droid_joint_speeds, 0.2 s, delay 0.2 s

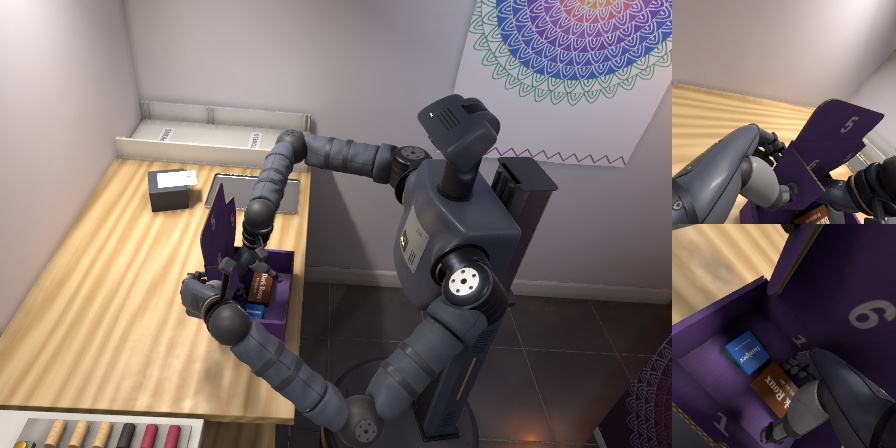R joints 88 29 -90 103 79 -87 74, 474 -59 890, -46 0 -89, 89 1 -46, 87, tips 15 -4 125, 21 97 125, 4 98 125, -13 99 121, -27 97 106. L joints 50 27 -27 92 85 -70 42, 580 43 1030, -31 -83 -46, -95 32 7, 35, tips 12 -21 124, 21 -70 125, 4 -71 125, -12 -71 122, -27 -90 109. Torso joints 626. Base. Camera 523 846 1834, -19 -76 -62, -98 17 9

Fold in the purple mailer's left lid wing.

[0.00, 0.00, 0.00, 0.00, 0.00, 0.00, -0.01, 0.03, 0.000, 0.000, 0.000, 0.000, 0.000, 0.000, 0.000, 0.000, 0.000, 0.000, 0.000, 0.000, 0.000, 0.000, 0.000, -0.02, 0.00, -0.04, 0.14, -0.21, 0.12, 0.20, 0.71, 0.000, 0.000, 0.000, 0.000, 0.016, 0.000, 0.000, 0.016, 0.000, 0.000, 0.016, 0.000, 0.000, 0.000, 0.000, 0.000, 0.000, 0.000, 0.00]
